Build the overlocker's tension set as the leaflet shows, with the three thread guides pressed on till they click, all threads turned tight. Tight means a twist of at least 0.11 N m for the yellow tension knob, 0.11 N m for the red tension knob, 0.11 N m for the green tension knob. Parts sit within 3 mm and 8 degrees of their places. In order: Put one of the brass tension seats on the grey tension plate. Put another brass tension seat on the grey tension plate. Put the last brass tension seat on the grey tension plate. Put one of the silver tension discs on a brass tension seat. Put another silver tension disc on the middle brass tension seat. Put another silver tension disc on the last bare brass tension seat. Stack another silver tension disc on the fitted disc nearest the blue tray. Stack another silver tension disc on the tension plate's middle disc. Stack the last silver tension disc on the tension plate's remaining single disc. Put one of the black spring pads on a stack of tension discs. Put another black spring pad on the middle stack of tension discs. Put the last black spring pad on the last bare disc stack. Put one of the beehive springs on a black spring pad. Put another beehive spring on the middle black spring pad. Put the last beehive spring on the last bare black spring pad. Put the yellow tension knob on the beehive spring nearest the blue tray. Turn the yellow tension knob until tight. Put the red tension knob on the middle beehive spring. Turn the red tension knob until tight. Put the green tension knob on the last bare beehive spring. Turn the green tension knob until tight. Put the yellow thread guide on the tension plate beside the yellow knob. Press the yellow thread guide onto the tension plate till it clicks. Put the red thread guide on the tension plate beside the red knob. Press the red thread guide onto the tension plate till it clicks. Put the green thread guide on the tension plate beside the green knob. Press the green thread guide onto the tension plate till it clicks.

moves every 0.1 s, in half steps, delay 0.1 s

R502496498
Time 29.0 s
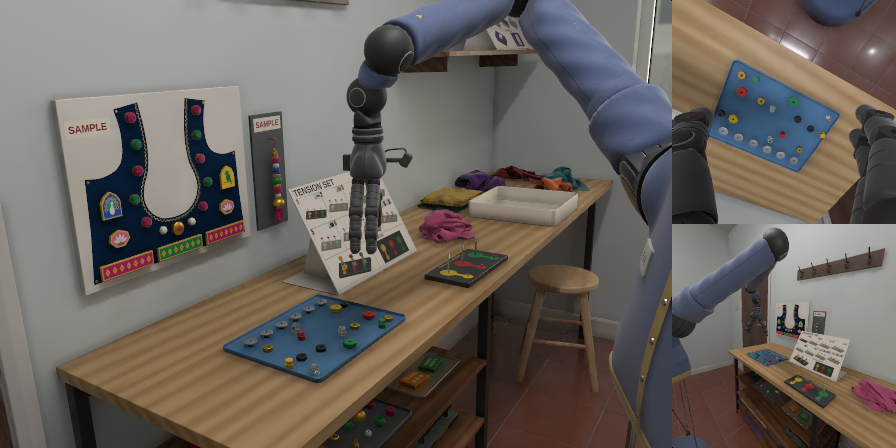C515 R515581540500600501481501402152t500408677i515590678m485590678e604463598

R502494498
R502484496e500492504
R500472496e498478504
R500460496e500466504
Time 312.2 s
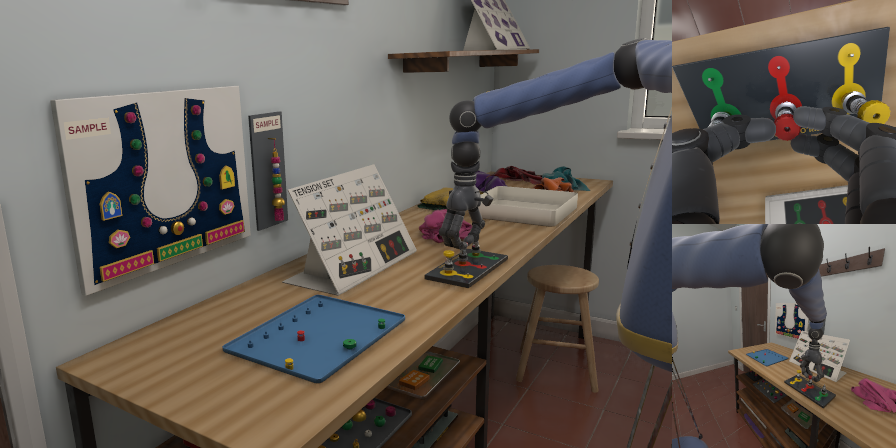C515 R586627653500600500418500442016t500480658i515519660m485518660e685506628

R502498494500594500500e500506500
R502498494500594500500
R502496494500594500500
R502496494500594500500
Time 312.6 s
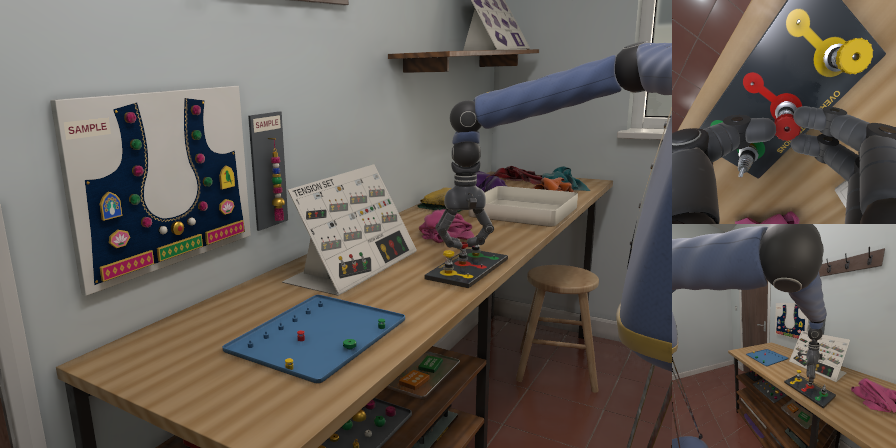C515 R586627653500600500400500510015t500481658i515519660m485518660e686508628

R502498494500594500500
R500498496500594500500e498506500
R500498496500592500500
R500496496500592500500
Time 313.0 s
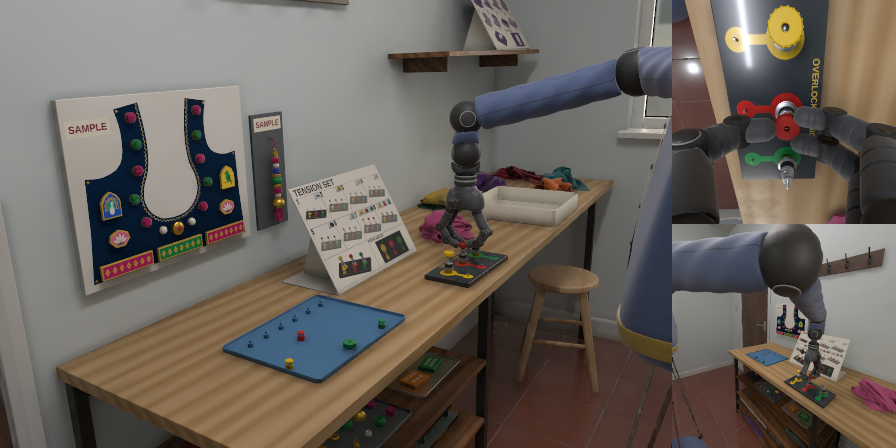C515 R586627652500600500431500573015t500480658i515519660m485518660e687511628

R500498496500594500500e496510502
R500498496500574500500
R500496498500534500500
hold
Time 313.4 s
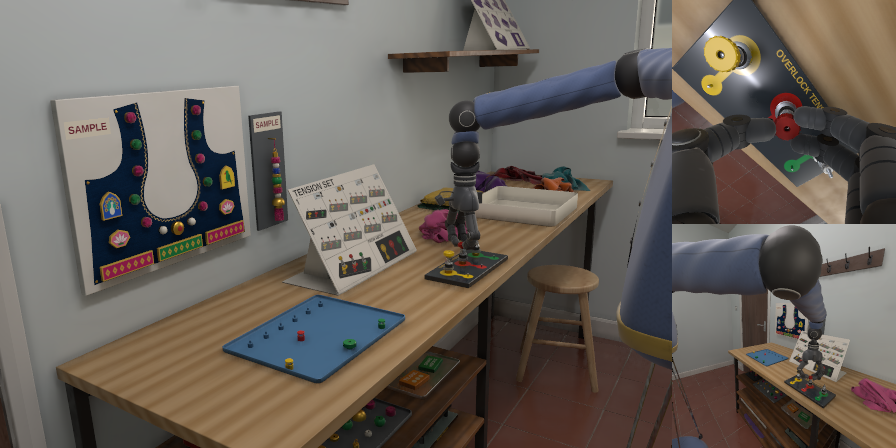C515 R586627652500600500483500599015t500480658i515519660m485518660e686512628

hold
Rt500503499i500497499m500497499
Rt500501500i500499500m500499500
Rt500499500i500501500m500501500
Rt500498500i500502500m500502500
R502498496t500497500i500504500m500504500
Rt500496500i500504500m500504500
hold
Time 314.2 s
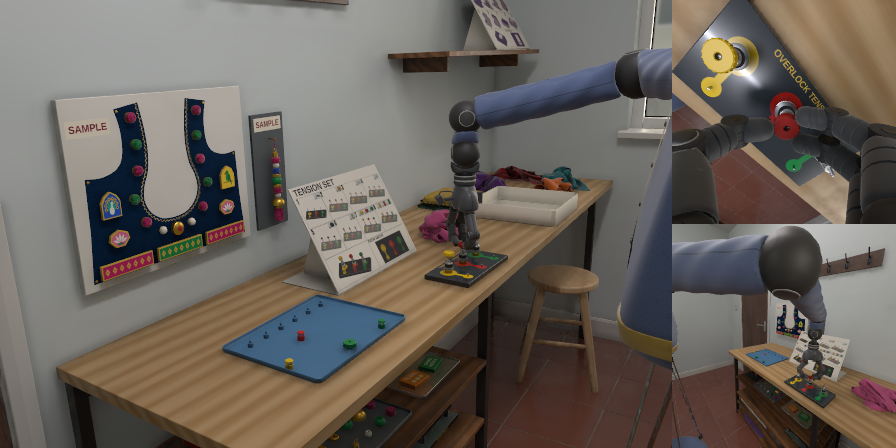C515 R586627652500600500484500599020t500478658i515521660m485520660e686512628

Ri500502500
Ri500501500m500501500
Rm500501500
R500496498500494500500
R500496498500462500500m500501500
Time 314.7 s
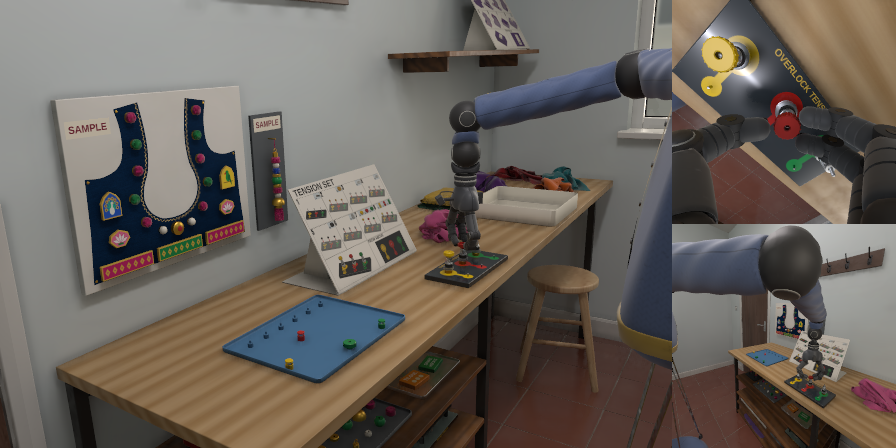C515 R586627652500600500484500599026t500475658i515524660m485523660e687512628

R502496498500426500500
R502496498502408500500e498492502
R502496498502406500500
R502494498500406500500
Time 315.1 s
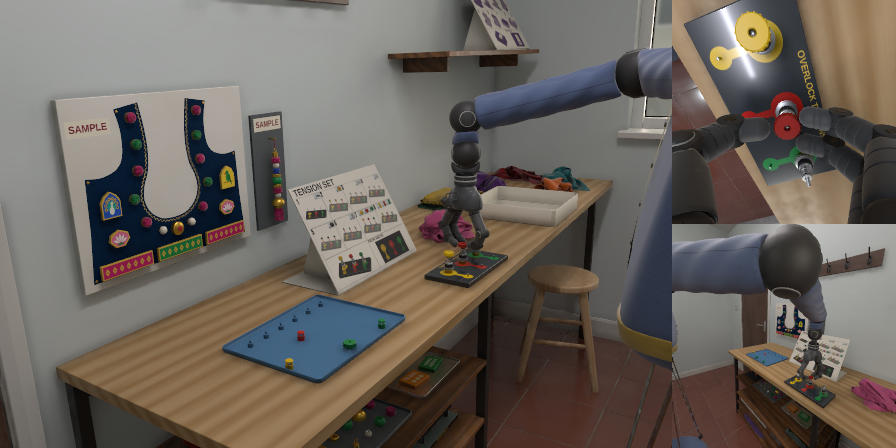C515 R586627652500600500448500586027t500474658i515524660m485524660e687511628

R502496500500408500500e494488500
R500498500500408500500
R498496500500406500500
R502498498500406500500
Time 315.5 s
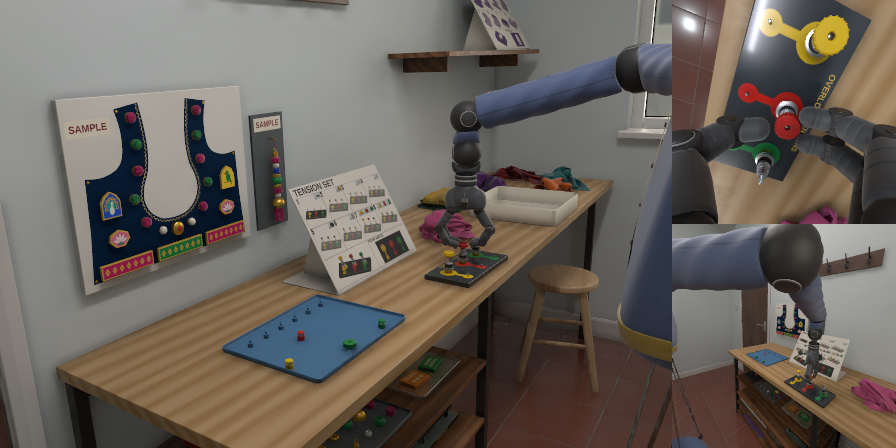C515 R586627653500600500402500522027t500474658i515524660m485524660e686508628

R500496500500406500500
R500496500500406500500e492486501
R498496500500406500500
R498494498500406500500
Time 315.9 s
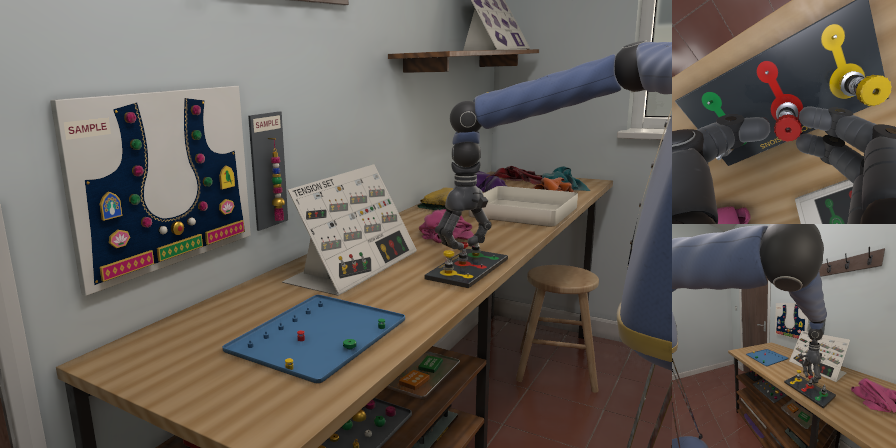C515 R586627653500600500412500452027t500474658i515524660m485524660e685507628

R498496498500408500500
R498496498502408500500e488486501
R498496498502406500500
R496496498500406500500
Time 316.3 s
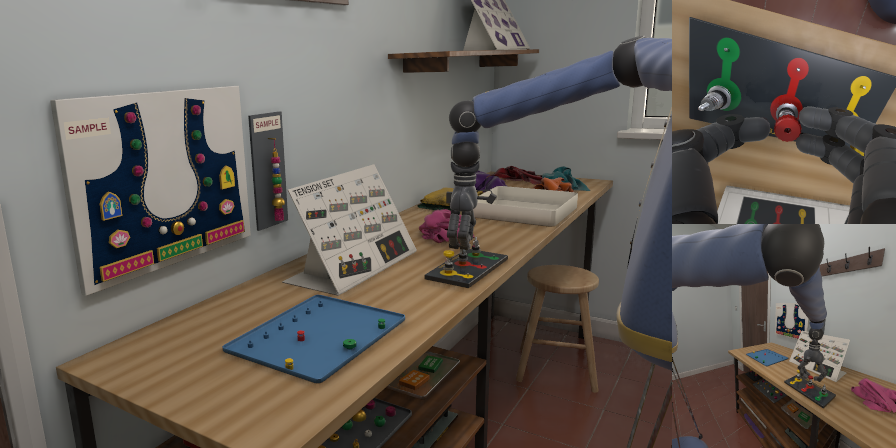C515 R586627654500600500456500410027t500474658i515524660m485524660e684504628

R498498496500406500500
R498496498500406500500e494488500
R500496498500406500500
R498494496500404500500
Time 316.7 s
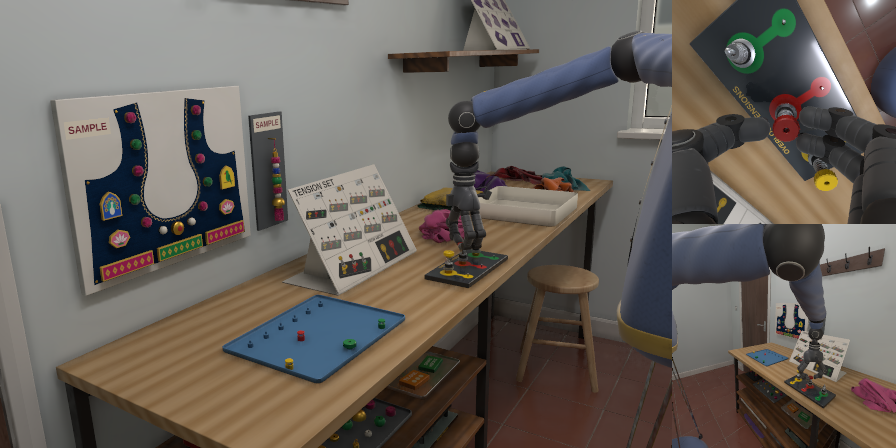C515 R585627653500600500527500404027t500474658i515524660m485524660e683501628

R498494496500402500500e488488501
R498498494500402500500
R498496494502404500500e492484499
R500498494502404500500
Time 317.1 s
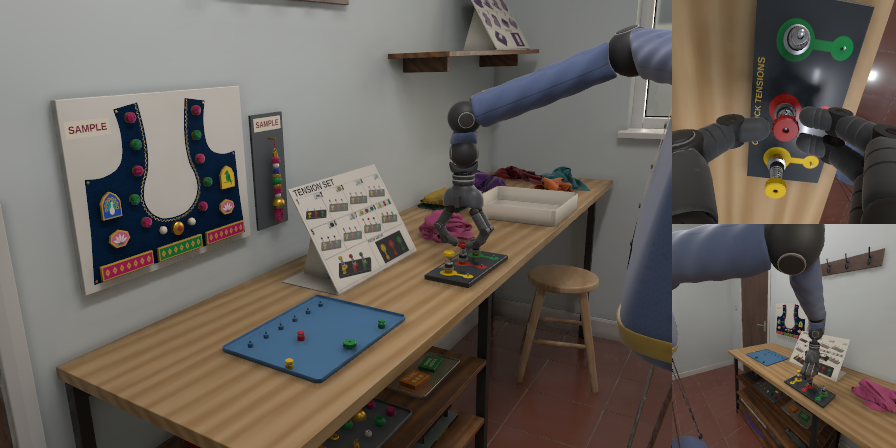C515 R585627653500600500589500455027t500474658i515524660m485524660e681498628

R500494496500402500500
R500494494500402500500e492484499
R500496494500402500500
R500496494500402500500
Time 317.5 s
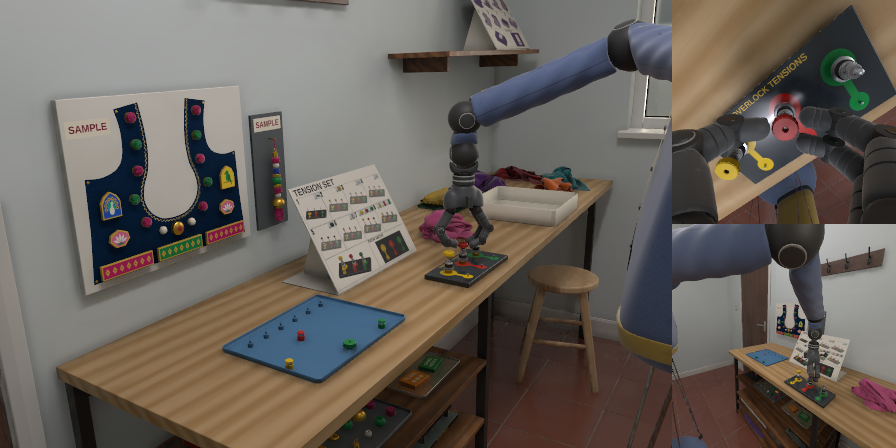C515 R585627652500600500596500527027t500474658i515524660m485524660e680494628

R502496496500404500500
R502496496500418500500e490486499
R500496498500456500500
R500496498500488500500
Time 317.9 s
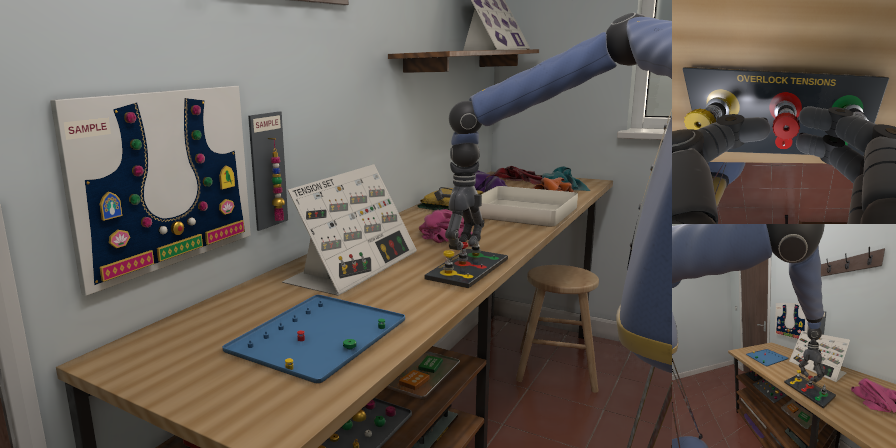C515 R585627652500600500556500583027t500474658i515524660m485524660e679491627

hold
hold
Rt500505501i500495500m500495500
hold
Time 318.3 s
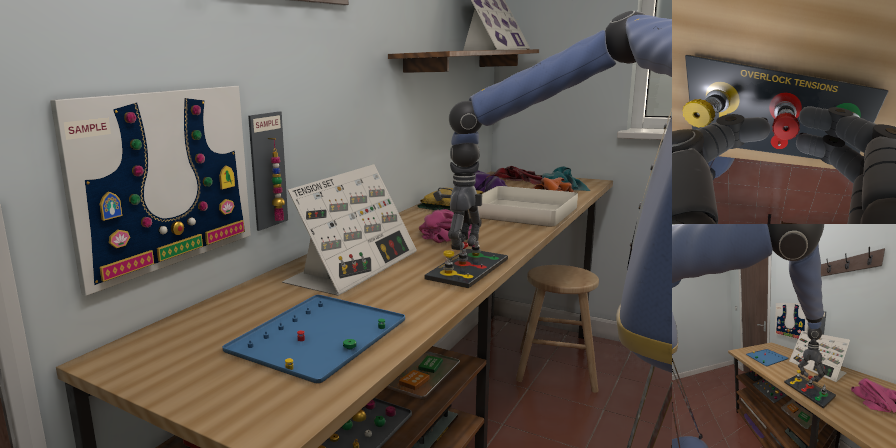C515 R585627652500600500551500586027t500475658i515524660m485524660e679490627

Ri500495500m500495500
Rt500498500i500495500m500495500
Ri500499500m500495500
Rt500501499i500498499m500499499
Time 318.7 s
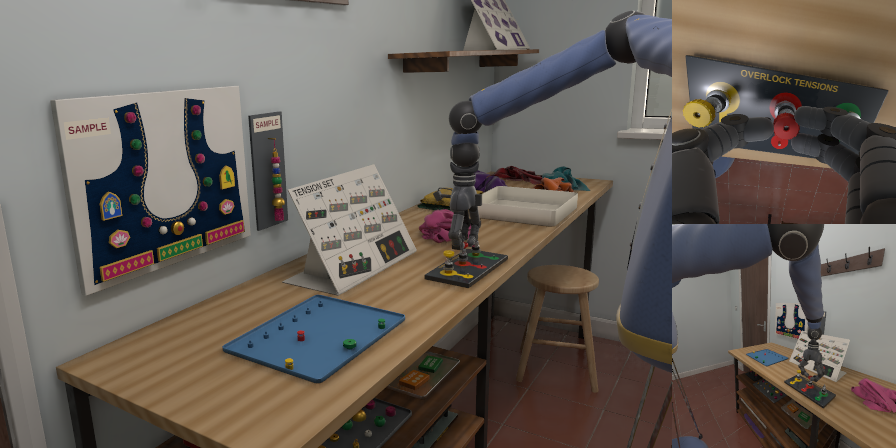C515 R585627652500600500551500586019t500477659i515519661m485518661e679490627

Rt500507496i500495497m500496497
Rt500512494i500491495m500493495
R500496496500514500500t500508496i500493497m500494497
R500496498500552500500t500508497i500492497m500493498
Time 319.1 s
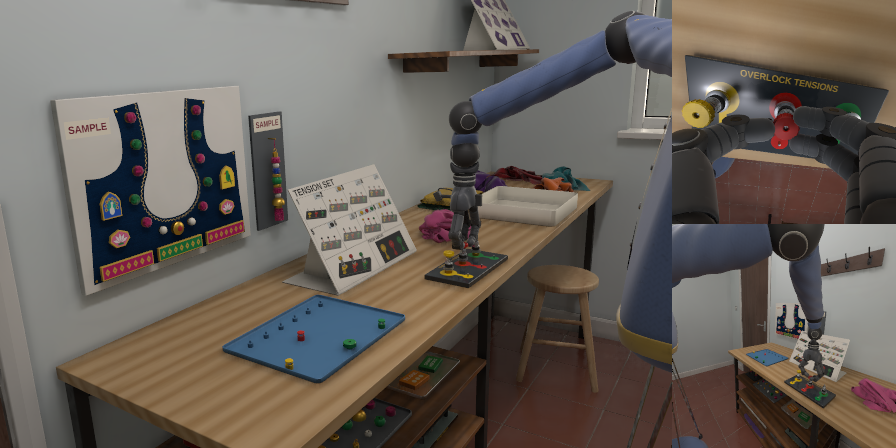C515 R585627652500600500552500585015t500480657i515518660m485517659e679490627

R498496498500582500500
R500496500500592500500t500509496i500491496m500492497e502516502
R500496500500594500500t500510495i500490496m500491496
R500496500502596500500t500512494i500489495m500491495
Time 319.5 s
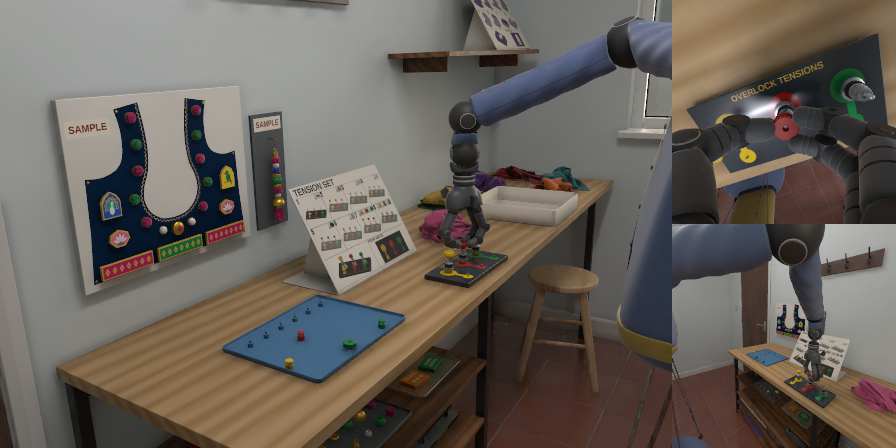C515 R585627652500600500588501548014t500480658i515518660m485516660e680493628

R500496500502596500500
R500496500500594500500i500490495e498516502
R502498500500594500500
R502498500500594500500
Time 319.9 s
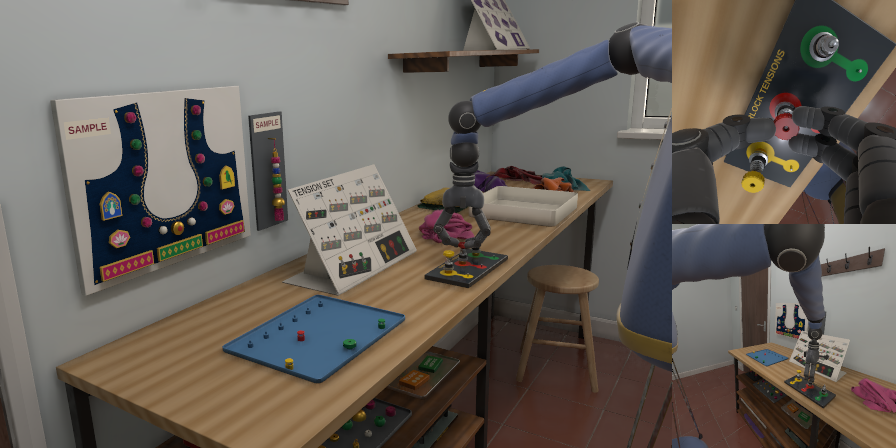C515 R585627653499600500595501469014t500480658i515517660m485516660e681497628

R502496500500594500500e496518502
R504496500500594500500
R504498500500594500500
R504498500498594500500e502514500
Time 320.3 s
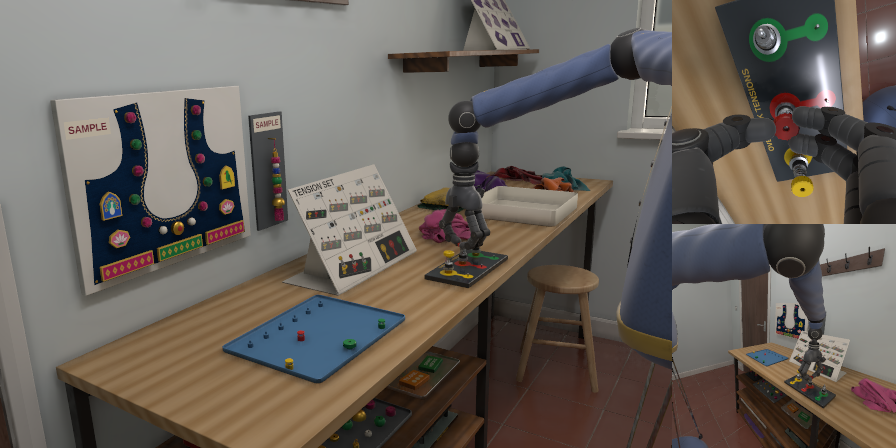C515 R585627653499600501551501414014t500480658i515517660m485516660e683500628

R506498500498594500500
R506496498500594500500
R506498498500594498500
R506498498500594498500e502512502
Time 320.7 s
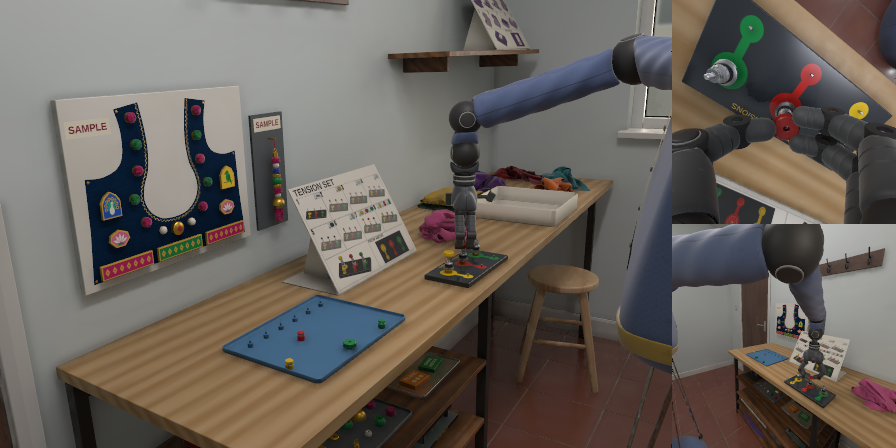C515 R585627653499600500482500402014t500481658i515517660m485516660e684503628

R506498497500594500500
R504498496500596500500
R506498497500596500500
R504498494500594500500e504510500
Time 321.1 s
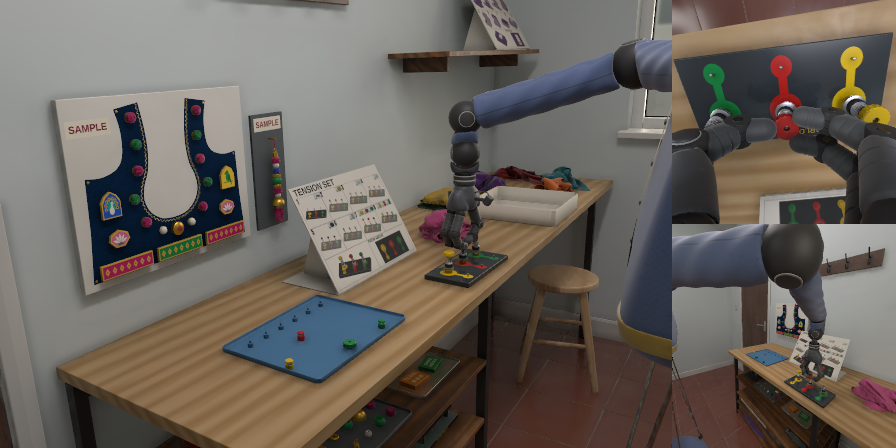C515 R586627653500600500421500438014t500481658i515518660m485517660e685506628

R504498494500594500500
R504498494500594500500
R502498494500594500500
R502498494500594500500e500510500
